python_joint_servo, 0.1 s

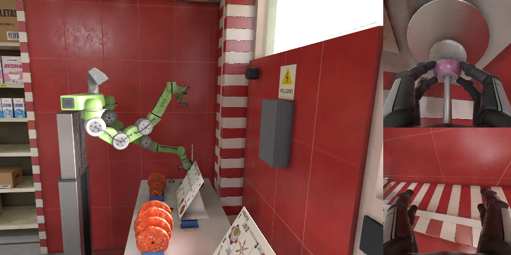R joints -20 54 50 45 72 -98 9, 647 179 773, 45 86 -26, 12 23 97, 126, tips 18 -74 147, 18 74 147, -18 74 147, -18 -74 147. L joints 12 40 13 26 16 -63 -69, 724 335 84, 39 10 -91, -25 97 0, 42, tips 19 29 146, 18 -28 146, -18 -27 146, -18 28 147. Torso joints 772. Base. Camera 484 -1673 864, 11 98 -17, 99 -11 1
right.servo_j([-0.341, 0.947, 0.876, 0.780, 1.253, -1.714, 0.163])
right.gripper.move(0.126)
right.move_thumb(0.018, -0.074, 0.147)
right.move_index(0.018, 0.074, 0.147)
right.move_middle(-0.018, 0.074, 0.147)
right.move_ring(-0.018, -0.074, 0.147)
left.servo_j([0.202, 0.691, 0.227, 0.447, 0.274, -1.105, -1.209])
left.gripper.move(0.042)
left.move_thumb(0.019, 0.029, 0.146)
left.move_index(0.018, -0.028, 0.146)
left.move_middle(-0.018, -0.027, 0.146)
left.move_ring(-0.018, 0.028, 0.147)
torso.move(0.772)
base.move(0.000, 0.000, 0.000)

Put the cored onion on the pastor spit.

right.servo_j([-0.341, 0.948, 0.875, 0.779, 1.253, -1.713, 0.162])
left.servo_j([0.203, 0.699, 0.218, 0.442, 0.271, -1.097, -1.212])
left.gripper.move(0.044)
left.move_thumb(0.019, 0.031, 0.146)
left.move_index(0.018, -0.029, 0.146)
left.move_middle(-0.018, -0.028, 0.146)
left.move_ring(-0.018, 0.029, 0.146)
